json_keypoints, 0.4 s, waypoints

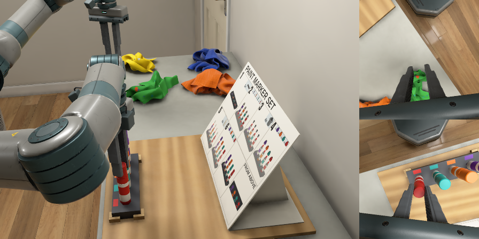R 454 -161 150, 0 0 -100, 45 89 0, 26. L 455 396 244, 0 0 -100, -87 50 0, 27. Camera 496 -974 746, 12 86 -50, 99 -16 -4
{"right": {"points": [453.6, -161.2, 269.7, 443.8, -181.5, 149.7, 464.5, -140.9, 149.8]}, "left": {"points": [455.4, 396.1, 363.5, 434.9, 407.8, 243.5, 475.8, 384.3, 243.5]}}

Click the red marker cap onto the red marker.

{"right": {"points": [454.1, -160.6, 262.5, 440.1, -188.4, 142.5, 468.7, -133.8, 142.4]}, "left": {"points": [456.1, 396.5, 363.0, 435.5, 408.2, 243.0, 476.4, 384.6, 243.0]}}
